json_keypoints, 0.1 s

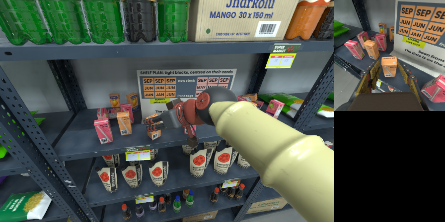R 474 143 92, 70 39 -60, 49 -87 1, 58. Base. Head -10 32. Camera 61 176 396, 83 -15 -53, -17 -98 0
{"arm": {"points": [389.4, 96.4, 163.3, 454.3, 177.2, 91.3, 492.8, 109.0, 91.9]}, "base": [0.0, 0.0, 0.000], "head": [-0.174, 0.559]}

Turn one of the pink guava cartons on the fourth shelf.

{"arm": {"points": [377.9, 88.3, 174.9, 443.5, 168.5, 102.9, 481.3, 99.9, 103.5]}, "base": [0.1, 0.0, 0.000], "head": [-0.176, 0.561]}
